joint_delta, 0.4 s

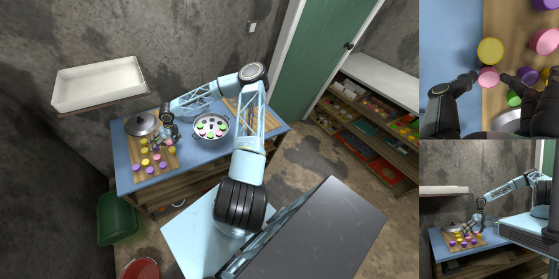R joints 54 77 67 114 -88 55 -20, 673 -25 43, 10 11 -99, 23 96 13, 46, tips 0 -36 176, 30 123 159, 0 33 178, -30 123 158. Torso joints 551. Camera -1 158 925, 48 -37 -80, -61 -79 0

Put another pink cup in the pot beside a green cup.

R501497502502503501499482t500503500i500495504m500496500r500495504
